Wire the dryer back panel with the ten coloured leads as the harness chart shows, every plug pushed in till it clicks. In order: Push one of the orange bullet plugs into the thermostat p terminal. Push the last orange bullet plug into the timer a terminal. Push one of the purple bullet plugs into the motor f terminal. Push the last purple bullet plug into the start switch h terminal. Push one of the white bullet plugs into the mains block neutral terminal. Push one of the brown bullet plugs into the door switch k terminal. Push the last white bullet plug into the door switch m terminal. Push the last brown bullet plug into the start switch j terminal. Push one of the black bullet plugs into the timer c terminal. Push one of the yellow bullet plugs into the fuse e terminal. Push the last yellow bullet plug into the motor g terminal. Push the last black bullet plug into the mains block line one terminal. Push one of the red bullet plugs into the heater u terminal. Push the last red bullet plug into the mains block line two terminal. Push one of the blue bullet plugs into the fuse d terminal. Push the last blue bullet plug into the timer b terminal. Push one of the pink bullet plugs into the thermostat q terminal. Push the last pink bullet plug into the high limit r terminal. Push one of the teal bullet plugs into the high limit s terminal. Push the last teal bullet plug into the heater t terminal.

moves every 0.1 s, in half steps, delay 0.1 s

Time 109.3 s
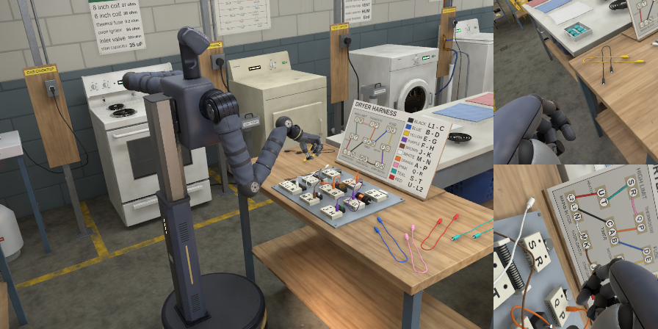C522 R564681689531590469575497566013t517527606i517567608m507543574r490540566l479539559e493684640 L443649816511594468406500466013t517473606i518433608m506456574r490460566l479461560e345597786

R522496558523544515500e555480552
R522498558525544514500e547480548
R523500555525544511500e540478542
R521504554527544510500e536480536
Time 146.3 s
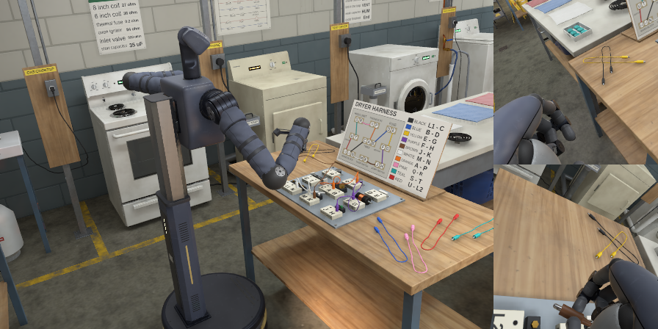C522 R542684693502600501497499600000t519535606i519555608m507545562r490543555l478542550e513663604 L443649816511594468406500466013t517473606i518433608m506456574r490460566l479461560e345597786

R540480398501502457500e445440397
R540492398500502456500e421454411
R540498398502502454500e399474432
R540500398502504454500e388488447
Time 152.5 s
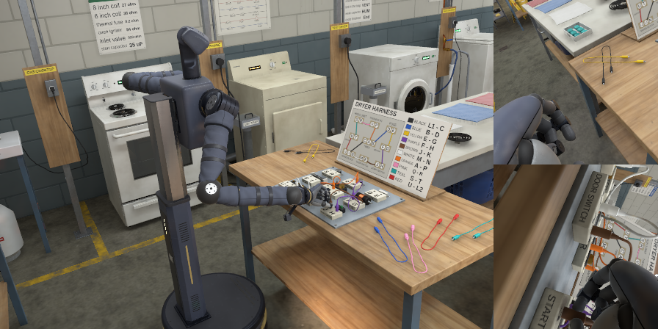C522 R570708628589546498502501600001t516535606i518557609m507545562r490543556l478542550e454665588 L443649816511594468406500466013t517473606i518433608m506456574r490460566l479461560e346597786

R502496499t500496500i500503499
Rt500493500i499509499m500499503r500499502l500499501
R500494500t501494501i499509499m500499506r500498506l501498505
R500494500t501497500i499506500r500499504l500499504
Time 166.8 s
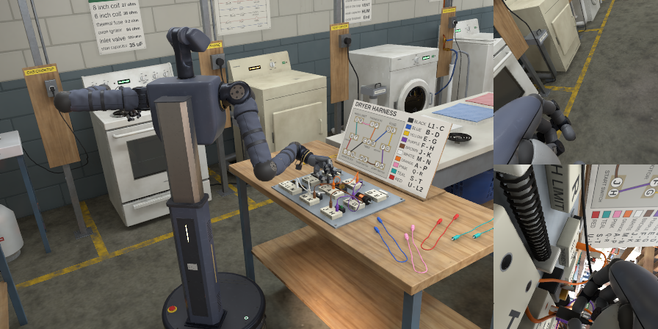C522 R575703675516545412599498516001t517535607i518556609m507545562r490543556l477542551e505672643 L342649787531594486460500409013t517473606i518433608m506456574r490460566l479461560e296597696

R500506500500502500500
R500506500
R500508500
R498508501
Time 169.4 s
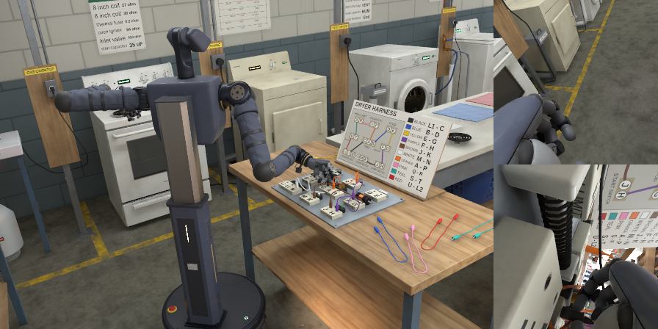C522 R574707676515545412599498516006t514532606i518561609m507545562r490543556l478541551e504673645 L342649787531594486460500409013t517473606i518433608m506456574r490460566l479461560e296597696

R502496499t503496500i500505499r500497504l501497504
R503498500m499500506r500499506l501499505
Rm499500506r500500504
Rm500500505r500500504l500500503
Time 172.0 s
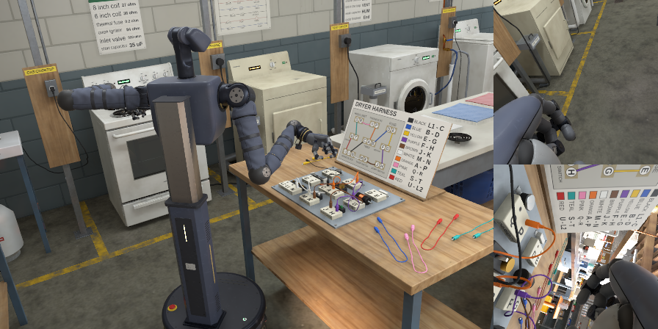C522 R573677670507545411600498507014t517527606i518567608m506544574r490540566l479539560e498680652 L351649794530594484452500412013t517473606i518433608m506456574r490460566l479461560e298597707

L501500502 B500500451
R499500498 L501500502 B500500445
B500500439
B500500433
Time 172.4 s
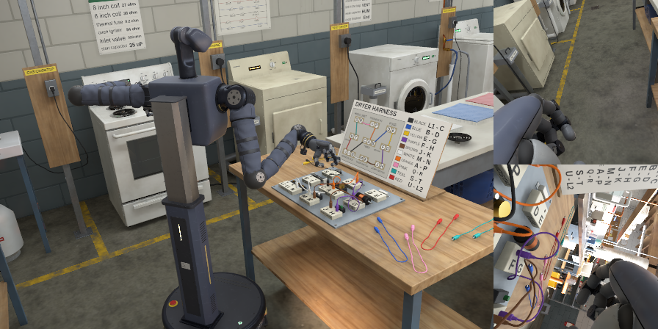C522 R568677645493545411600498491014t517527606i518567608m506544574r490540566l479539560e492680641 L370649805527594479438500421013t517473606i518433608m506456574r490460566l479461560e304597728

B500500429
B500500425
L502500499 B500500422
R499500498 B500500420
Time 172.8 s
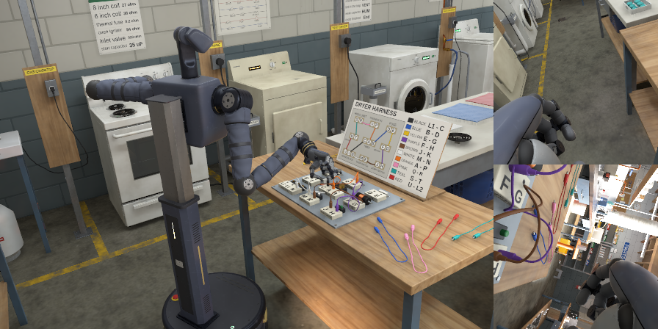C522 R556677614473545415595498468014t517527606i518567608m506544574r490540566l479539560e481680627 L399649815521594473422500437013t517473606i518433608m506456574r490460566l479461560e317597755

B500500419
B500500418
B500500418
B500500419
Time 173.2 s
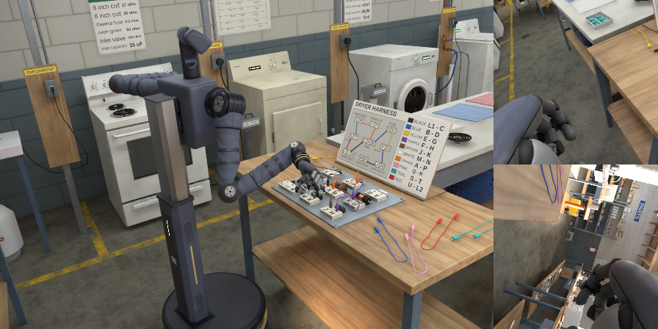C522 R535677585453545425584498446014t517527606i518567608m506544574r490540566l479539560e465680615 L433649818514594469409500459013t517473606i518433608m506456574r490460566l479461560e338597780

B500500421
B500500423
B500500427
B500500431
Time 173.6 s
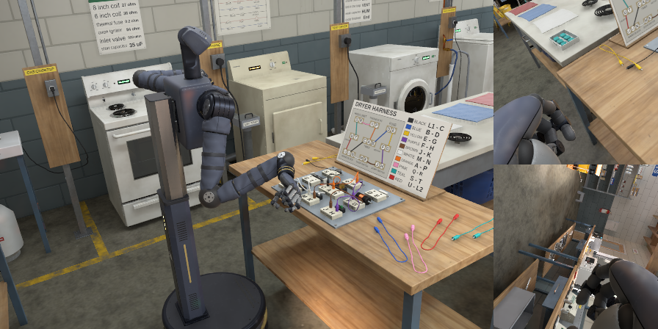C522 R509677562436545438569498428014t517527606i518567608m506544574r490540566l479539560e448680608 L464649812506594467402500481013t517473606i518433608m506456574r490460566l479461560e363597798

B500500436
R502500499 B500500442
B500500448
B500500454
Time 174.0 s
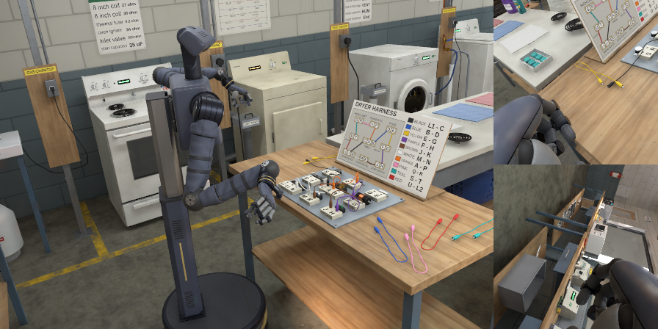C522 R486677549426545450555498416014t517527606i518567608m506544574r490540566l479539560e434680606 L487649804500594466400500499013t517473606i518433608m506456574r490460566l479461560e385597808

R501500502 L498498501 B500500461
B500500469
L498500501 B500500477
B500500485
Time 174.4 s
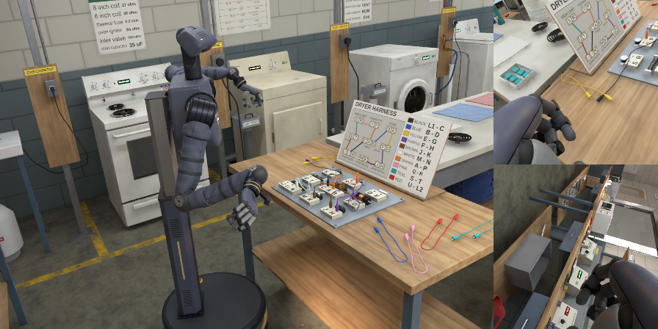C522 R472677544421545458546498411014t517527606i518567608m506544574r490540566l479539560e426680606 L498649797497594466400500509013t517473606i518433608m506456574r490460566l479461560e397597811

R501500502 L498500501 B500500493
B505500496
B516500492
R504500499 B530499485
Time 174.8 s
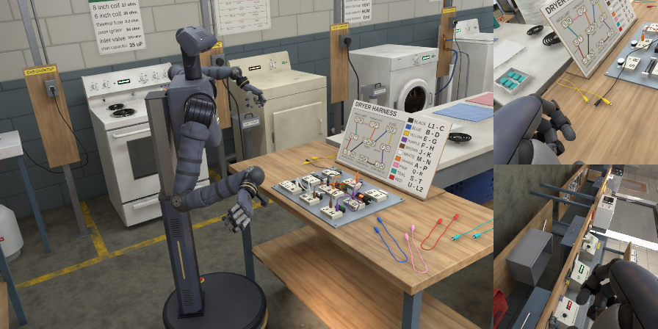C522 R470677544421546459545498410014t517527606i518567608m506544574r490540566l479539560e426680606 L501648796497594466401500511013t517473606i518433608m506456574r490460566l479461560e400597812

B542499479
R512502499 B552499475
B558498472
B560498469
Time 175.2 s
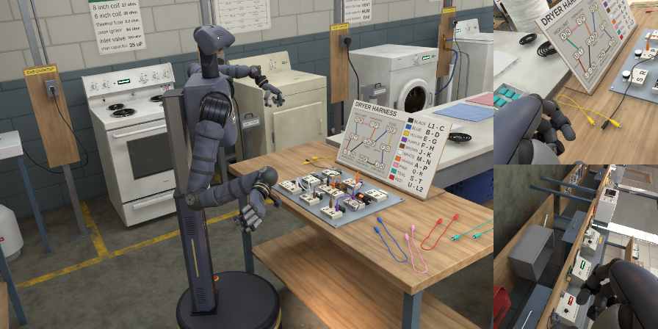C522 R482677541418545466537498407014t517527606i518567608m506544574r490540566l479539560e443680607 L534649790493594467402500519013t517473606i518433608m506456574r490460566l479461560e435597814

B558498471
B553499474
B545499478
B533499483
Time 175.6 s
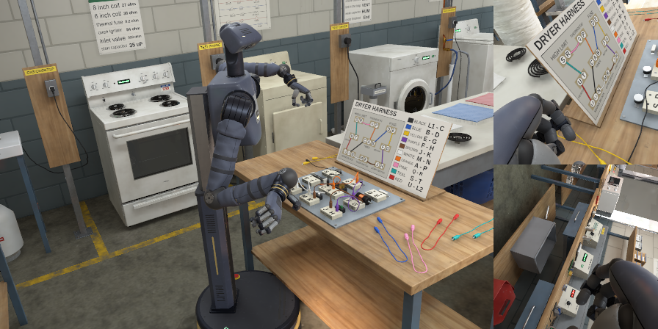C522 R494677537415545473529498404014t517527606i518567608m506544574r490540566l479539560e460680606 L566649781490594467404500527013t517473606i518433608m506456574r490460566l479461560e469597814

R496500501 B519500490
B506500500
B499500508
B497500518
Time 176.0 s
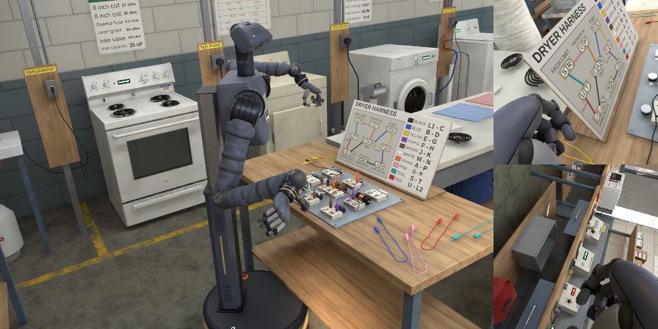C522 R498677537415545474529498404014t517527606i518567608m506544574r490540566l479539560e464680606 L571649780490594467404500528013t517473606i518433608m506456574r490460566l479461560e474597813

L498500501 B496500529
R507500500 L503502500 B495500540
R504500499500498500500 B494500549
B492499557
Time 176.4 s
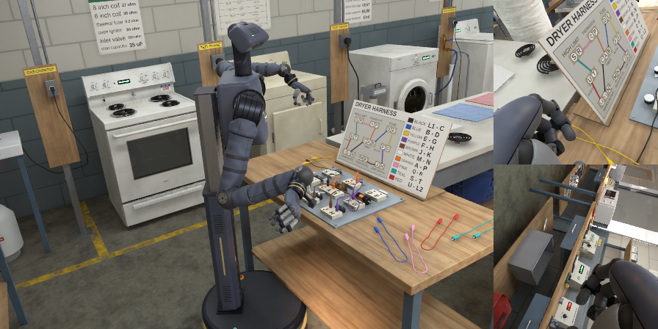C522 R513677540419545463540498408014t517527606i518567608m506544574r490540566l479539560e471680604 L557649790494594467401500516013t517473606i518433608m506456574r490460566l479461560e457597812

R496498501 L494498502 B491499564
R498498501 B491499570
B491499574
B490499577
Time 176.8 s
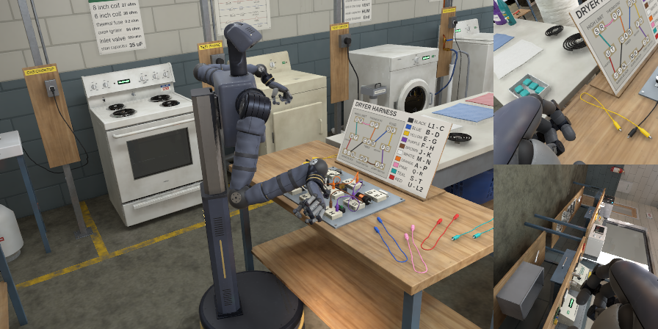C522 R538677550429546447559498419014t517527606i518567608m506544574r490540566l479539560e484680605 L528649805502594466400500495013t517473606i518433608m506456574r490460566l479461560e426597804

B490499578
L497500500 B490499577
B490499575
B491499571
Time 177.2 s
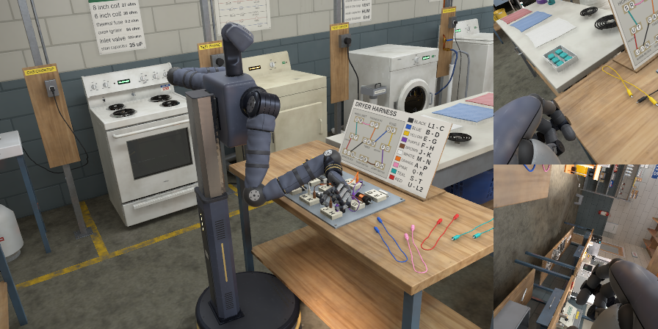C522 R562677568443545432576498435014t517527606i518567608m506544574r490540566l479539560e498680608 L493649812510594467404500472013t517473606i518433608m506456574r490460566l479461560e394597788

B492499566
B492499560
B493499553
B495499543
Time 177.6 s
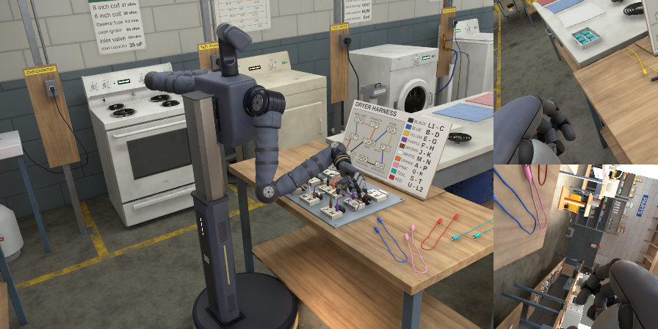C522 R579677585457545422587498450014t517527606i518567608m506544574r490540566l479539560e508680612 L465649813516594470411500455013t517473606i518433608m506456574r490460566l479461560e372597770

R499500498 L502500499 B496500533
L506500501 B497500523
B499500513
R499502498
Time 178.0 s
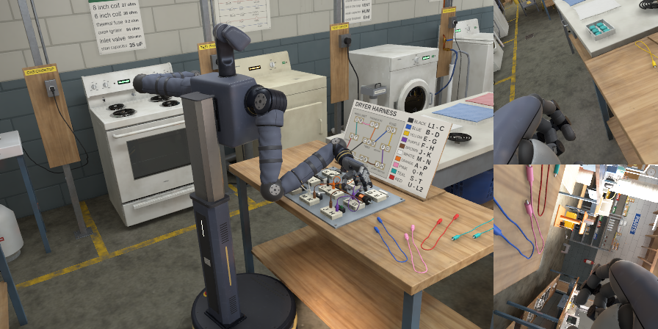C522 R584677593463545419590498457014t517527606i518567608m506544574r490540566l479539560e511680615 L454649811518594471415500448013t517473606i518433608m506456574r490460566l479461560e365597762

L503500500
hold
hold
hold
R506500525504492499500
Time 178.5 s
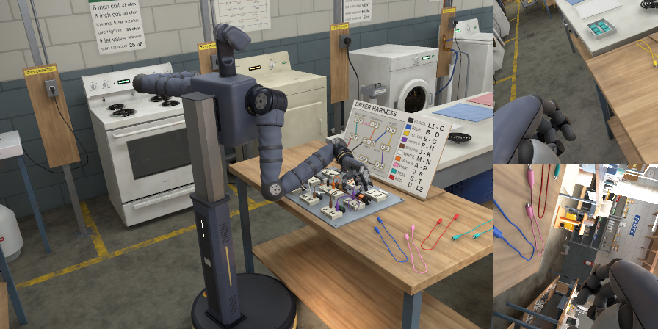C522 R584677593463545419590498457014t517527606i518567608m506544574r490540566l479539560e511680615 L454649811518594471415500448013t517473606i518433608m506456574r490460566l479461560e365597762

R513500555509482496500
R518500586515474494500
R521500608521466495500
R524498616524462495500e512512531
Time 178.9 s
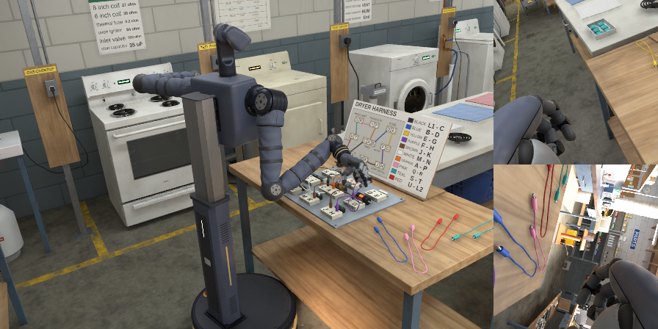C522 R588678607477554419596498471014t517527606i518567608m506544574r490540566l479539560e511683621 L454649811518594471415500448013t517473606i518433608m506456574r490460566l479461560e365597762

R524500616524462495500e515510531
R524500616525462497500e517510537
R520500616524462500500e516510540
R513500617524462502500e514508539
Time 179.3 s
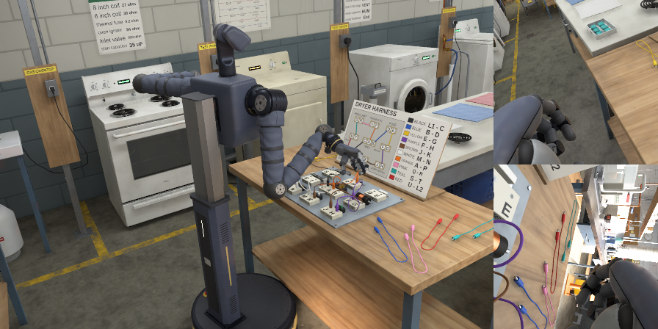C522 R594678633501568427600498500014t517527606i518567608m506544574r490540566l479539560e515685628 L454649811518594471415500448013t517473606i518433608m506456574r490460566l479461560e365597762

R504502618525462504500e509508540
R497502618525460504500
R492500619526460506500e519504526
R489500619526460508500e554498496
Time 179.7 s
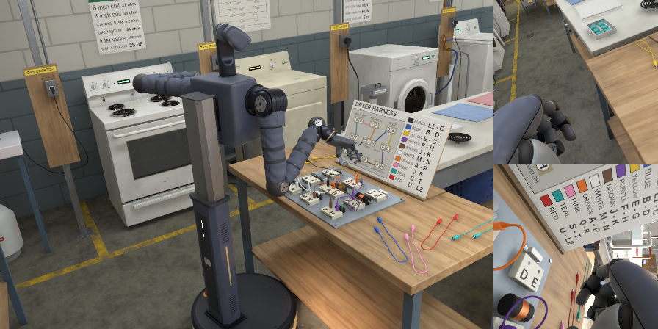C522 R595679660518580443596498529014t517527606i518567608m506544574r490540566l479539560e518686636 L454649812518594471415500448013t517473606i518433608m506456574r490460566l479461560e365597762

R490502616523460511500e574490479
R484504611522458514500e553492499
R474502605524456517500e526498518
R464502597524456520500e521500515
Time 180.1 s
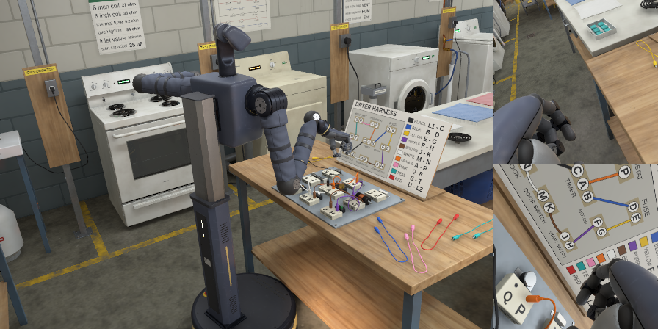C522 R592679686526590464583499556014t517527606i518567608m506544574r490540566l479539560e529685636 L455649811518594471415500448013t517473606i518433608m506456574r490460566l479461560e365597762

R456502589522456521500e521498509
R456504583521456522500e514500517
R459504584519454523500e523496515
R463510589518454524500e537492518
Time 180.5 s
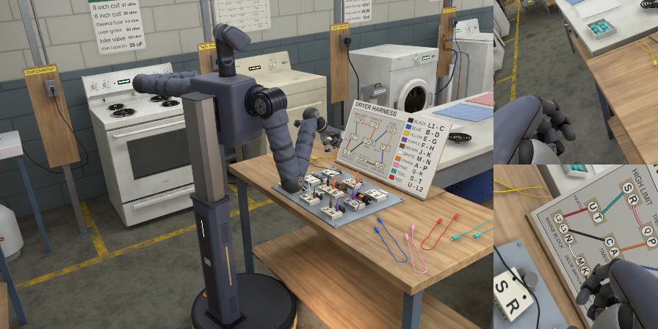C522 R582680706519597486559499580014t517527606i518567608m506544574r490540566l479539560e534684640 L454649811518594471415500448013t517473606i518433608m506456574r490460566l479461560e365597762

R470516595514456527500e536494533
R483524603512456526500e549488541
R493532613510456527500e557480548
R499536614508458529500e558476560
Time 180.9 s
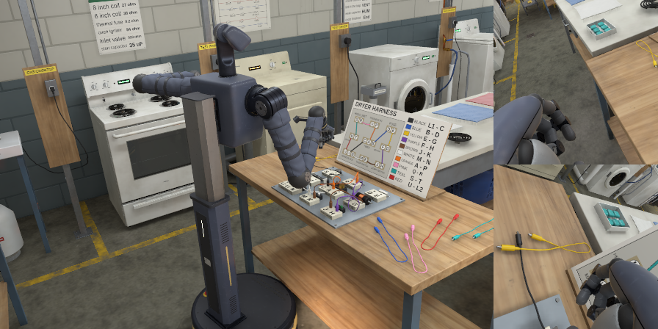C522 R576683725505600498533500594014t517527606i518567608m506544574r490540566l479539560e541683646 L454649811518594471415500448013t517473606i518433608m506456574r490460566l479461560e365597762

R500538616505458528500e561468567
R498538617504458526500e569456571
R496542611503458528500e573444571
R493558579500462527500e558448557
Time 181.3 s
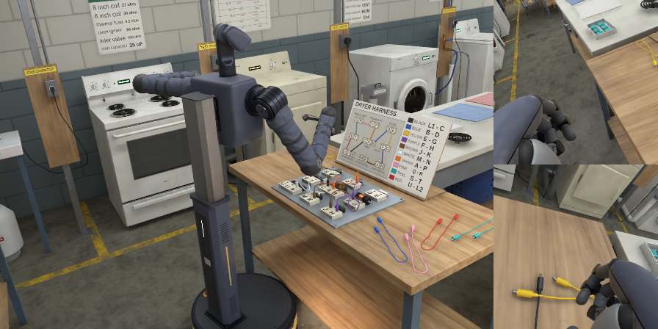C522 R574692754483598499497501600014t517527606i518567608m506544574r490540566l479539560e559672665 L454649811518594471415500448013t517473606i518433608m506456574r490460566l479461560e365597762

R490570544499466523500e533462545
R488568518498474518500
R491554501499482513500
R494532495500490507500
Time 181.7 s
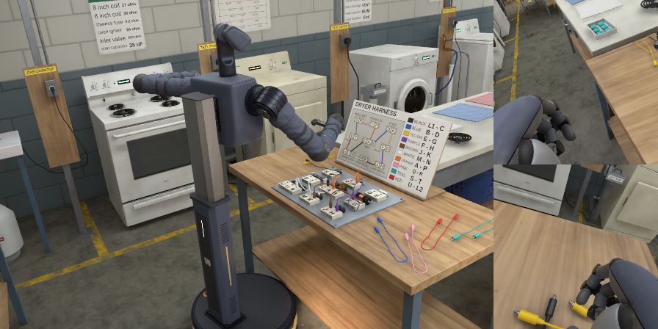C522 R571705763469595491475501597014t517527606i518567608m506544574r490540566l479539560e563666672 L454649812518594471415500448013t517473606i518433608m506456574r490460566l479461560e365597762

R498512497
hold
hold
R479516495497500507500
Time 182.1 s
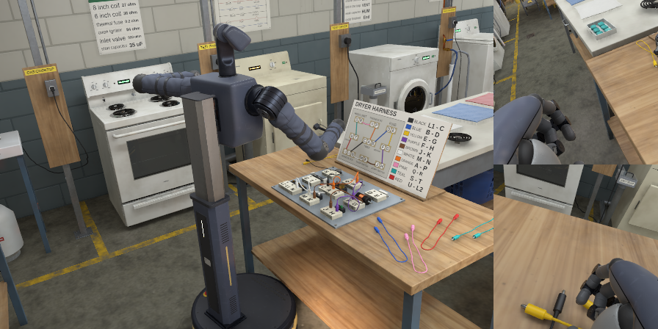C522 R570709762467594490470500595014t517527606i518567608m506544574r490540566l479539560e563666674 L454649812518594471415500448013t517473606i518433608m506456574r490460566l479461560e365597762

R456534490497502512500
R453546490497502512500
R464548491499502508500
R482532496
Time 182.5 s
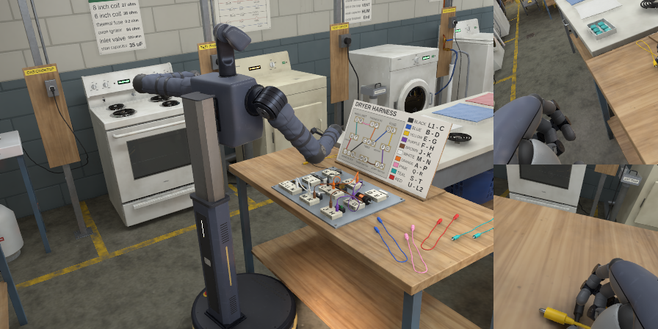C522 R562716760460591488471500596014t517527606i518567608m506544574r490540566l479539560e558671672 L454649812518594471415500448013t517473606i518433608m506456574r490460566l479461560e365597762

R496512498
hold
Rt501504500i500495500
Rt501505500
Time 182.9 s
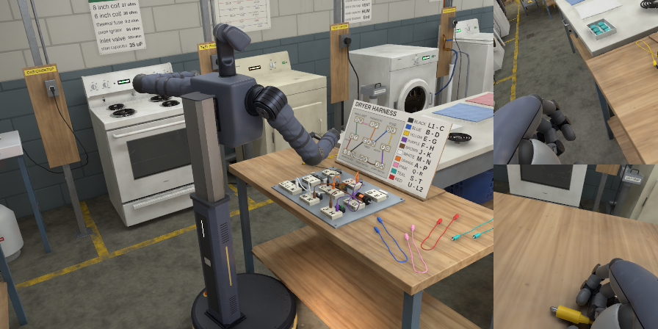C522 R560719760459590489472499596014t517527606i518567608m506543574r490540566l479539560e557671672 L454649811518594471415500448013t517473606i518433608m506456574r490460566l479461560e365597762

Ri500495500
Ri501495500
Rt500501500i501495500
Rt500502500i501494499
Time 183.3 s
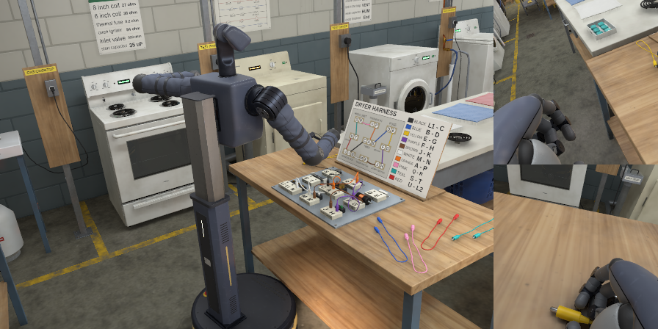C522 R560719760459590489472499596005t518532606i518561608m506543574r490540566l479539560e557671672 L454649811518594471415500448013t517473606i518433608m506456574r490460566l479461560e365597762

Rt500503500i501494499
Rt500504500i500495500
Rt500501499i500499499
Rt501504497i501496497m500500497r500500498l500500498
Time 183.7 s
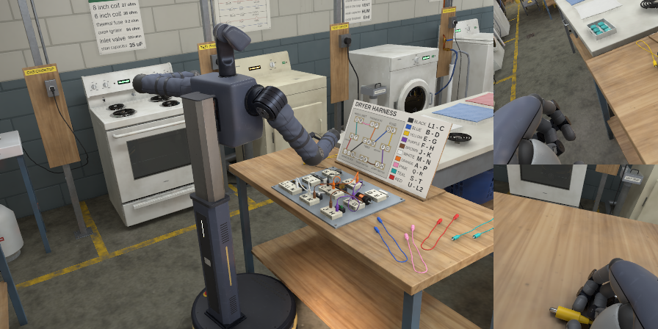C522 R560719760459590489472499596002t517533607i519556609m506543574r490540566l479539560e557671672 L454649811518594471415500448013t517473606i518433608m506456574r490460566l479461560e365597762

Rt501507496i502493495r500500497
Rt501507496i501493496m500500497l501500497
Rt500508497i501491496m500500497r500500497
Rm500500497r500500497l501501497
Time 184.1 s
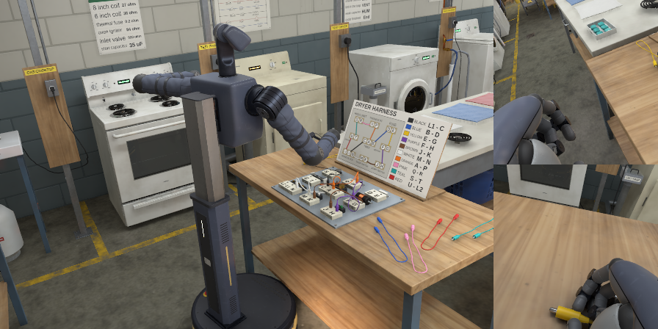C522 R560719760459590488472499596001t518534606i519556607m506544571r490540563l479539557e557671672 L454649812518594471415500448013t517473606i518433608m506456574r490460566l479461560e365597762

Rm500500497
Rt501508496m500500497r500500497l500500498
Rm500500497l500500498
hold
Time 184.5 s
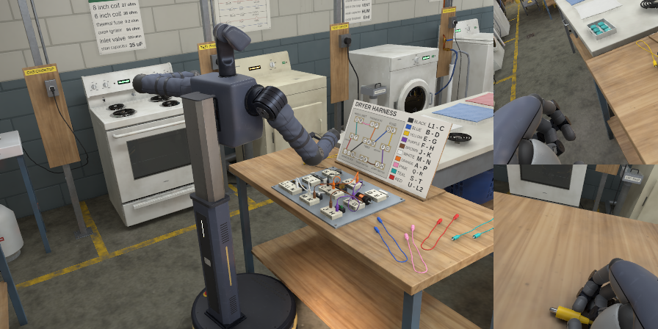C522 R560719760459590488472499596001t518534606i519556608m506544567r490540560l479540554e557671672 L454649812518594471415500448013t517473606i518433608m506456574r490460566l479461560e365597762

Rm500500497r500501498l500501498
hold
hold
Rm500501498r500501499l500501499
hold
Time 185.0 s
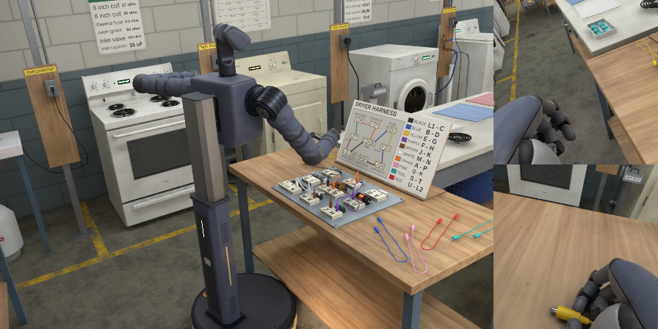C522 R560719760459590488472500596001t518534606i519556608m506544564r490541557l479541552e557671672 L454649812518594471415500448013t517473606i518433608m506456574r490460566l479461560e365597762

hold
Rr499501499
hold
R499500498t501509495i502491494
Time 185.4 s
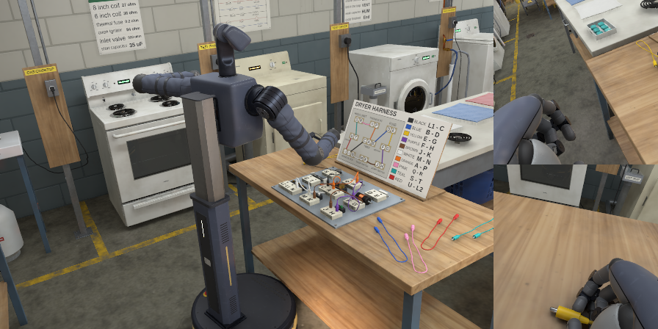C522 R560719760459590488472500596001t518534606i519556608m506545563r490542556l478541551e557671672 L454649812518594471415500448013t517473606i518433608m506456574r490460566l479461560e365597762

R499482498500498497500t502516491i503485490m500500501
R502458496503498493500t502522486i504480485
R516438471506496484500t503522486
R530432439508494474500t503523485i505479484r500501500
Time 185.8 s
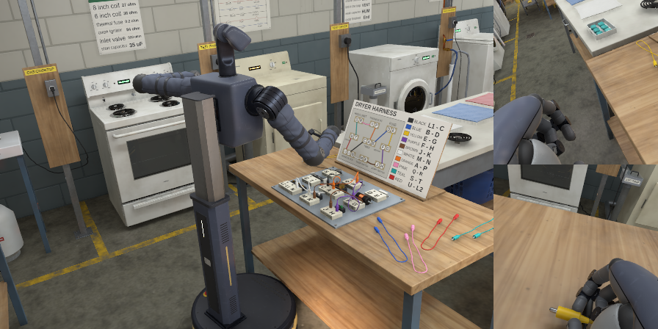C522 R562711757465593490470499595001t518535606i519556608m506545563r490542556l478541551e559671667 L454649812518594471415500448013t517473606i518433608m506456574r490460566l479461560e365597762

R542438415511492470500m500500499
R547448407511492470500i505478484
R550454405511490470500
R551456407512490469500
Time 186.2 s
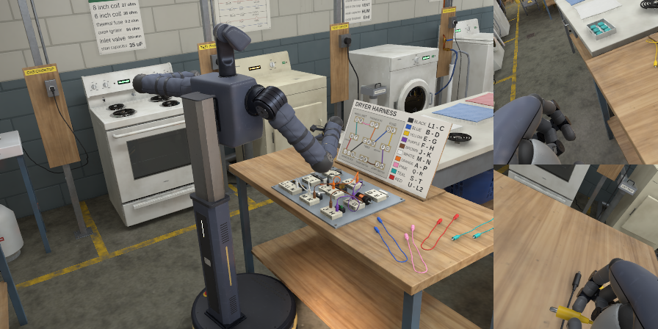C522 R573699738489599497464499593001t518535607i519556609m506545563r490543556l478541551e565670646 L454649811518594471415500448013t517473606i518433608m506456574r490460566l479461560e365597762

R549456408513492471500
R548456406513492471500
R551460404515492469500
R550464402515492469500
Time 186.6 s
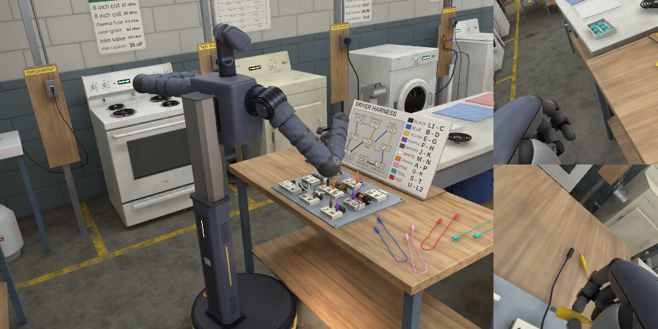C522 R585690718512599508458498591001t518535607i519555609m506545562r490543556l478541551e567664622 L454649812518594471415500448013t517473606i518433608m506456574r490460566l479461560e365597762

R552472401515492469500e479456389
R554482400515490469500e466454391
R554492400517490468500e451454395
R555496399517492468500e438462407
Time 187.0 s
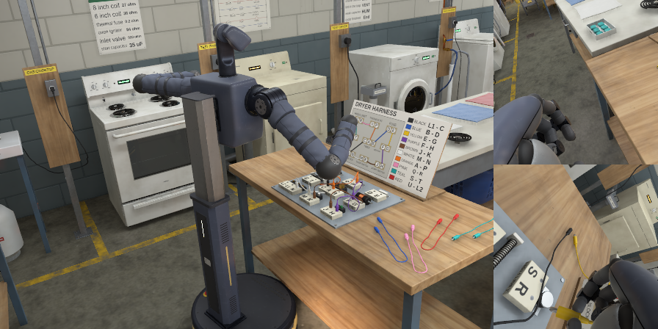C522 R597685697534591522451497587000t518535607i518555609m506545562r490543556l478541551e560654598 L454649812518594471415500448013t517473606i518433608m506456574r490460566l479461560e365597762

R556500396517492468500e426480428
R556502396519492469500e419502450
R557508397519492469500
R557514397519494469500
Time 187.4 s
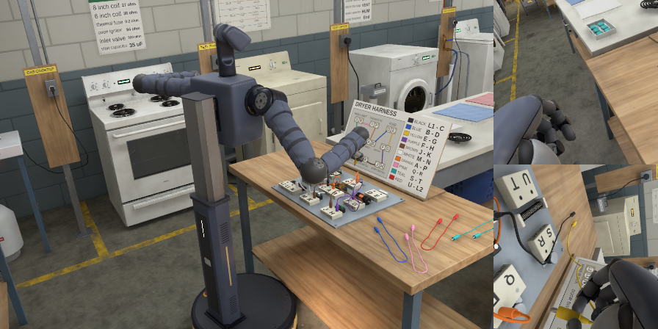C522 R609684677550579536446497584000t518535607i519555609m506545562r490543556l478541551e547652587 L454649811518594471415500448013t517473606i518433608m506456574r490460566l479461560e365597762

R557520397521494470500
R555526399521492470500
R549538411520492473500
R541552426520494476500
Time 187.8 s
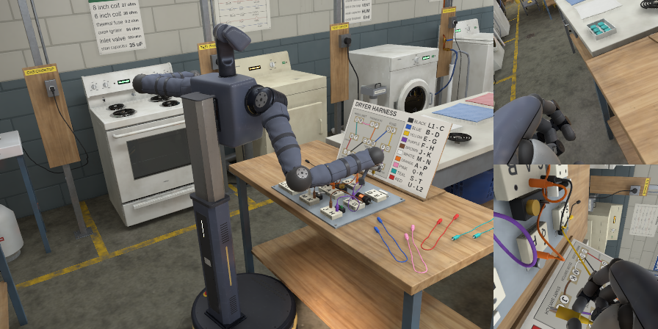C522 R623688653565556551440497580000t518535607i518555609m506545562r490543556l478541551e534660589 L454649811518594471415500448013t517473606i518433608m506456574r490460566l479461560e365597762

R526558457514496482500
R508556487509496489500
R500538503504498495500
R500514503
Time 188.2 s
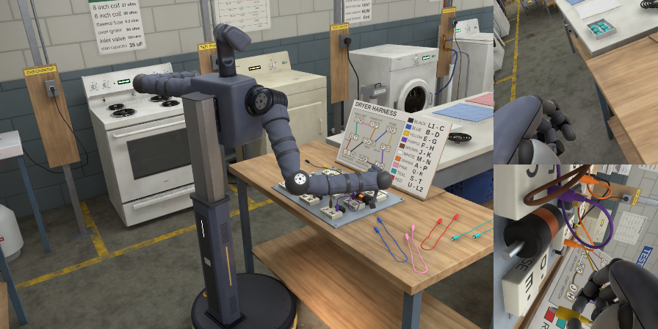C522 R626699648568545557437496578000t518535607i518555609m506545562r490543556l478541551e534666595 L454649811518594471415500448013t517473606i518433608m506456574r490460566l479461560e365597762

R498502501500500500500
hold
hold
R500508503t503523484i506478481r500500499
